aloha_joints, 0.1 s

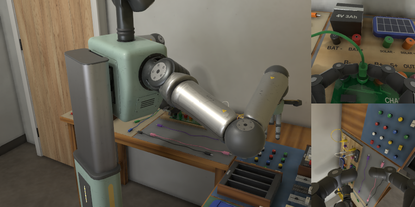R joints 143 104 -130 130 -62 5 -103, 479 -343 286, 56 44 -70, -48 -52 -71, 16, tips 0 -18 129, 23 102 129, 0 16 130, -23 102 129. L joints 88 19 -144 109 -80 -69 -41, 545 291 47, 77 35 -53, 41 -91 -1, 9, tips 0 14 129, 23 -102 130, 0 -13 131, -23 -102 130. Torso joints 780. Base. Camera -535 -1059 849, 51 76 -40, 82 -57 -3
[1.530, 0.338, -2.512, 1.905, -1.399, -1.206, -0.711, 0.07, 0.000, 0.014, 0.129, 0.023, -0.102, 0.130, 0.000, -0.013, 0.131, -0.023, -0.102, 0.130, 2.492, 1.812, -2.261, 2.263, -1.074, 0.093, -1.793, 0.12, 0.000, -0.018, 0.129, 0.023, 0.102, 0.129, 0.000, 0.016, 0.130, -0.023, 0.102, 0.129, 0.780, 0.000, 0.000, 0.000]

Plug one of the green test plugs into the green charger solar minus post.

[1.505, 0.351, -2.496, 1.887, -1.386, -1.225, -0.742, 0.00, 0.000, 0.005, 0.123, 0.023, -0.098, 0.133, 0.000, 0.004, 0.120, -0.023, -0.099, 0.131, 2.492, 1.810, -2.262, 2.262, -1.074, 0.094, -1.792, 0.12, 0.000, -0.018, 0.129, 0.023, 0.102, 0.130, 0.000, 0.016, 0.131, -0.023, 0.102, 0.130, 0.780, 0.000, 0.000, 0.000]
